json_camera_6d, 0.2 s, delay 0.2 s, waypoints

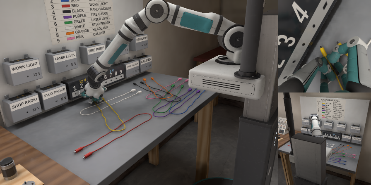R -262 36 1351, -22 52 82, 35 83 -44, 20, tips 0 28 100, 26 -8 108, 9 9 146, -9 9 146, -26 -9 108. Base. Camera 526, -5 -93 -36
{"arm": {"position": [-0.262, 0.036, 1.351], "rotation": [0.913, -0.191, 0.361, 0.346, 0.831, -0.436], "gripper": 0.020, "thumb": [0.000, 0.028, 0.100], "index": [0.026, -0.008, 0.108], "middle": [0.009, 0.009, 0.146], "ring": [-0.009, 0.009, 0.146], "little": [-0.026, -0.009, 0.108]}, "base": [0.000, 0.000, 0.000]}

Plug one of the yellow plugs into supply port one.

{"arm": {"position": [-0.263, 0.029, 1.347], "rotation": [0.913, -0.192, 0.361, 0.346, 0.831, -0.436], "gripper": 0.017, "thumb": [0.000, 0.028, 0.100], "index": [0.025, -0.008, 0.109], "middle": [0.006, 0.008, 0.146], "ring": [-0.007, 0.009, 0.145], "little": [-0.026, -0.009, 0.108]}, "base": [0.000, 0.000, 0.000]}
